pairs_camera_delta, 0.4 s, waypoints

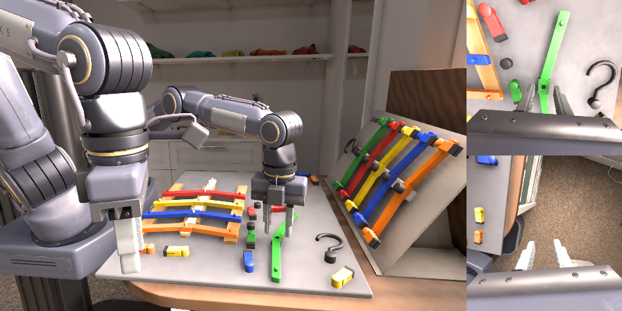R -125 119 342, 2 96 27, 23 26 -94, 34. L 99 162 609, 2 96 28, 94 7 -32, 34. Base. Camera 1190, -2 -96 -27

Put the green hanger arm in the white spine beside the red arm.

R: position x=+0 y=+0 z=+0 | L: position x=+0 y=+18 z=+6 rotation rx=+0.0 ry=-0.1 rz=-0.1 grip=-34 | base forward=+0 left=+0 turn_left=+0.0
